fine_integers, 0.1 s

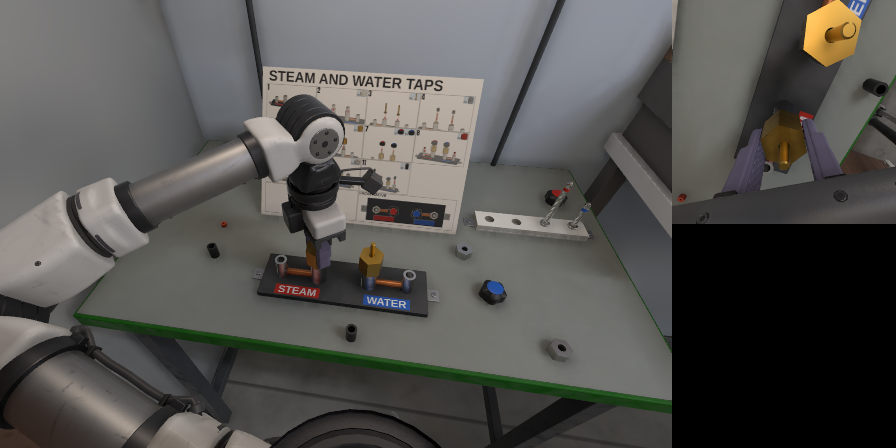R 591 94 90, 0 0 -100, -83 -56 0, 36. Base. Head 8 46. Camera 250 12 515, 69 10 -72, 15 -99 0
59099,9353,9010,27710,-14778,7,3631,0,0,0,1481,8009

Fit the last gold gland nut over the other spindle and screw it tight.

59084,9456,9019,23532,-20872,112,2646,-21,-24,-1,1478,8008
